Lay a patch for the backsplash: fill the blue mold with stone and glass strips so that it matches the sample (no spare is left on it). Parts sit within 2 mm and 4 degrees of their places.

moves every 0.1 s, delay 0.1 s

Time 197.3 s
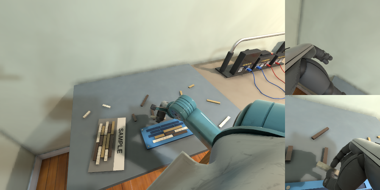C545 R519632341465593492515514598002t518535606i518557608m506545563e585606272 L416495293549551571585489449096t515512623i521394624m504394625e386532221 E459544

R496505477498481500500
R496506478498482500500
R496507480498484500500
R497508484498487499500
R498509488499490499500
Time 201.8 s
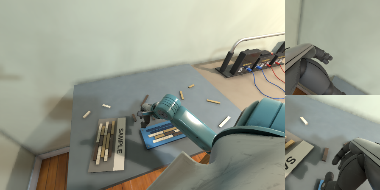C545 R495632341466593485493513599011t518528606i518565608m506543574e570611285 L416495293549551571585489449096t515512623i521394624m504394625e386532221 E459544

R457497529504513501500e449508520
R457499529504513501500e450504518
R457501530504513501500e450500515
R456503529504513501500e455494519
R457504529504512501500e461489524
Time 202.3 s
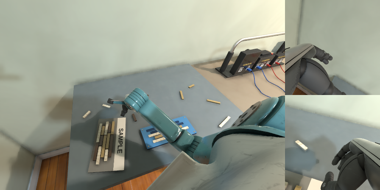C545 R472632357462593500517507598011t518528606i518565608m506543574e544612295 L416495293549551571585489449096t515512623i521394624m504394625e386532221 E459544

R460506528504512501500e468485528
R463507525504511501500e472482528
R471508520503508501500e476485520
R479509514502505501500e482488513
R487508508501503501500e491492509
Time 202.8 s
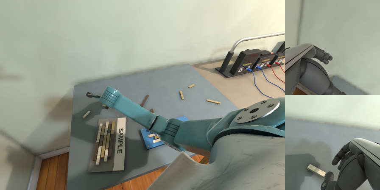C545 R455635370463592511533502595011t518528606i518565608m506543574e529604307 L416495293549551571585489449096t515512623i521394624m504394625e386532221 E459544

R494505504e497495507
hold
hold
hold
R498505501500501500500
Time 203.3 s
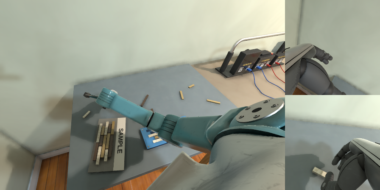C545 R453636371462592512534502594011t518528606i518565608m506543574e529603309 L416495293549551571585489449096t515512623i521394624m504394625e386532221 E459544

R495510502500502500500t500502500i500498500e495497503
R492513502500503500500t500501500i500498499m500500499e492496503
R493513503500503500500t500504499i500496498m500500497
R494510502500502500500t499500500i500499500m500501500
R495508501t500502500i500498500m500501500
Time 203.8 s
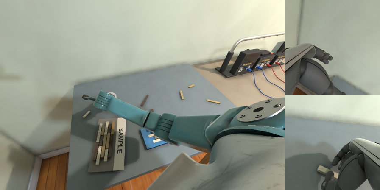C545 R450642372463592514538502593007t518531605i518562607m506543572e525601309 L416495293549551571585489449096t515512623i521394624m504394625e386532221 E459544

R497506501t500500501i500501501m500500502
R498504501t500501500i500499500m500500501
Rt500500501i500501501
hold
Rt500502500i500498500
Rt500505500i500495500
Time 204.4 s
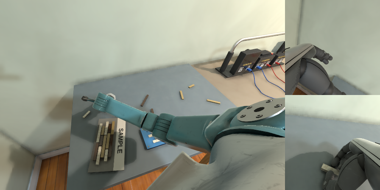C545 R449644372463592514538502593007t517531607i518563608m506544574e523601309 L416495293549551571585489449096t515512623i521394624m504394625e386532221 E459544

hold
Ri501495500
Rt500497499i500499499
Rt500500498i500498498m500500499
Rt501503497i501496497m500500497
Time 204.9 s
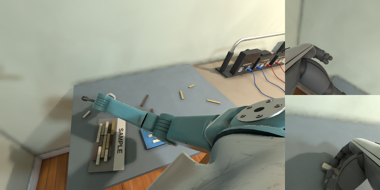C545 R449644372463592514538502593003t517534606i518558608m506544574e523601309 L416495293549551571585489449096t515512623i521394624m504394625e386532221 E459544

Ri501495498
R500499500m500500497
R501496500t500505499i501494498m500500497
R503492499m500500497
R510486497499498500500i501494497m500500497e515501506
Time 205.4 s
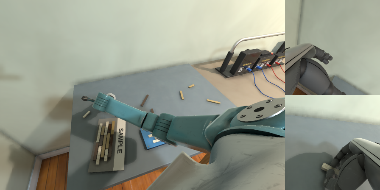C545 R450643372463592514538502593001t518534606i519557608m506544569e524601309 L416495293549551571585489449096t515512623i521394624m504394625e386532221 E459544

R520483494499496500500t500506498m500500497e527503507
R532482490498494500500e540506505
R543484487497492500500m500500497
R549487485497491500500
R552490484497490500500
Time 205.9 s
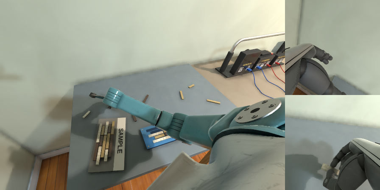C545 R465634367462592507529504596001t518535606i519557608m506544565e546604311 L416495293549550571585489449096t515512623i521394624m504394625e386532221 E459544

R554493483497490499500m500501498
R554495483497490499500e564488496
R554497483497490499500
R554498484497490499500
R554499483496489499500
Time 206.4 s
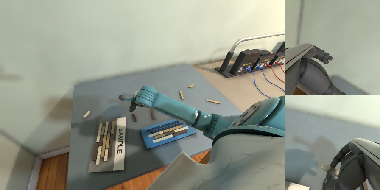C545 R493632358462593496511508599002t518535606i519557608m506545563e579598307 L416495293549550571585489449096t515512623i521394624m504394625e386532221 E459544

R554500483496489499500
R553501483497490499500
R552502483497490499500e550458478
R552504483497490499500e542462470
R552506483497490498500e535466466
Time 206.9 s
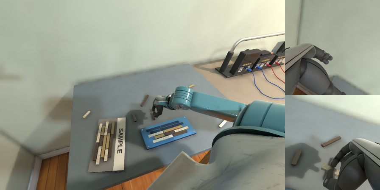C545 R521632348465592484492514599002t518535606i519557608m506545563e607577296 L416495293549550571585489449096t515512623i521394624m504394625e386532221 E459544

R550507484498491498500e527471465
R546509486498492498500e518485463
R537511489498494498500e509497467
R526511492499495499500e504503474
R514509495499497499500e500506485
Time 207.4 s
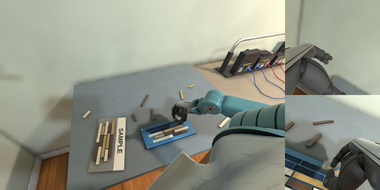C545 R543636340470593477478517596002t518535606i519557608m506545563e615570279 L416495293549550571585489449096t515512623i521394624m504394625e386532221 E459544

R506507498e498508492
hold
hold
hold
R500504499500498500500e499503499
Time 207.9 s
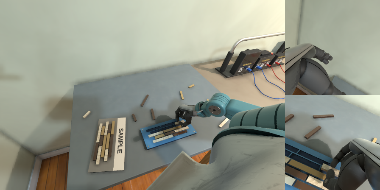C545 R546638340471593475477518596002t518535606i519557608m506545563e615572277 L416495293549551571585489449096t515512623i521394624m504394625e386532221 E459544

R500508499500497500500e497507498
R500508500e496509497
R500505501e496509496
R500503500
R500502500
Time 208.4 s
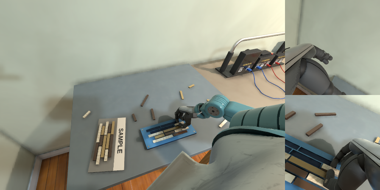C545 R546641340472593475474518595002t518535606i519557608m506545563e613576276 L416495293549551571585489449096t515512623i521394624m504394625e386532221 E459544

R500502500
R499502500
R498502501
R498502501
hold
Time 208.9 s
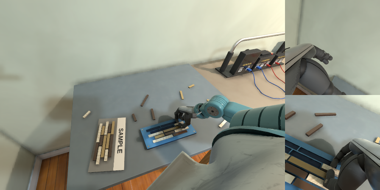C545 R545641340472593475474518595002t517534606i519557608m506545563e613576276 L416495293549551571585489449096t515512623i521394624m504394625e386532222 E459544

Rt501504498i501495497
Rt500501499i500498499
R499502500t500499500i500501500
Rt500499500i500502500
Rt500498500i500503500
